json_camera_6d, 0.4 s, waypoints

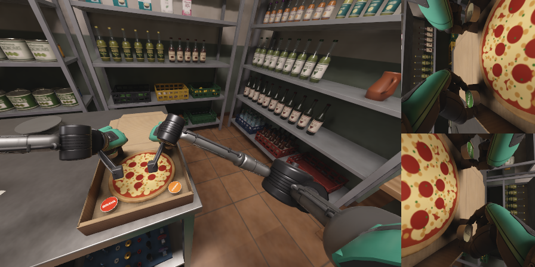R -130 41 541, 22 34 91, -90 -29 32, 19, tips 14 23 124, 15 69 125, 7 45 63, -10 43 56, -22 42 51. L -322 64 483, -61 46 65, -41 51 -75, 19, tips 16 -23 124, 15 -69 126, 6 -45 63, -10 -43 56, -22 -41 51. Base. Head -20 25. Camera 1253, 7 -81 -58
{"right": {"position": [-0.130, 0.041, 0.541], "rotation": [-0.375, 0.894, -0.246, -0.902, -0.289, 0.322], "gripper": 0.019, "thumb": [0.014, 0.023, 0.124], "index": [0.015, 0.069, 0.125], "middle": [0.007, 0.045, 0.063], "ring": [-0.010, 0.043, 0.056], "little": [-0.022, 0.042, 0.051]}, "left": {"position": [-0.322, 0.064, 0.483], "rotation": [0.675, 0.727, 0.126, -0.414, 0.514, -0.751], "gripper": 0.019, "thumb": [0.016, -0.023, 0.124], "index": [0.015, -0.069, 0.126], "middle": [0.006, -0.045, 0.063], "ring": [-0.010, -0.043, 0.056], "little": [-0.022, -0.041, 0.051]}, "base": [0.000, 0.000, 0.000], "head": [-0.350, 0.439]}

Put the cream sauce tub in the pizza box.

{"right": {"position": [-0.131, 0.061, 0.555], "rotation": [-0.375, 0.894, -0.246, -0.901, -0.290, 0.322], "gripper": 0.004, "thumb": [0.015, 0.035, 0.121], "index": [0.016, 0.057, 0.122], "middle": [0.007, 0.045, 0.063], "ring": [-0.010, 0.043, 0.055], "little": [-0.022, 0.042, 0.051]}, "left": {"position": [-0.323, 0.085, 0.497], "rotation": [0.674, 0.727, 0.126, -0.415, 0.515, -0.750], "gripper": 0.003, "thumb": [0.017, -0.036, 0.122], "index": [0.017, -0.056, 0.122], "middle": [0.007, -0.045, 0.063], "ring": [-0.010, -0.043, 0.055], "little": [-0.021, -0.041, 0.051]}, "base": [0.000, 0.000, 0.000], "head": [-0.350, 0.439]}
